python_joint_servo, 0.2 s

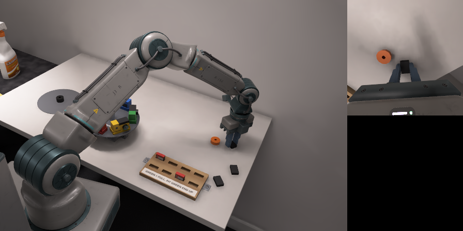R joints 22 59 -39 75 38 60 -110, 513 -429 14, 0 0 -100, 69 -72 0, 23. Torso joints 485. Camera -363 -355 759, 78 14 -61, 23 -97 8
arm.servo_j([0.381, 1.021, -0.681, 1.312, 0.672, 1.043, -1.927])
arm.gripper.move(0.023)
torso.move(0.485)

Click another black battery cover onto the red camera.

arm.servo_j([0.376, 1.003, -0.685, 1.322, 0.664, 1.051, -1.925])
arm.gripper.move(0.014)
